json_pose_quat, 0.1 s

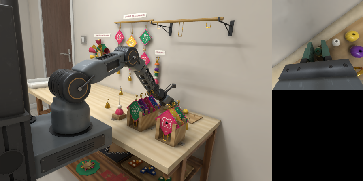R 762 -28 38, 75 -38 -54, -46 -89 -3, 24. Base. Camera -228 -604 410, 71 66 -25, 69 -72 5
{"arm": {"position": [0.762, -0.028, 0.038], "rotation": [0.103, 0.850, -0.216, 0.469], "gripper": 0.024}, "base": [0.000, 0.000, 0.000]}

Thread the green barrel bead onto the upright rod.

{"arm": {"position": [0.762, -0.028, 0.052], "gripper": 0.000}}
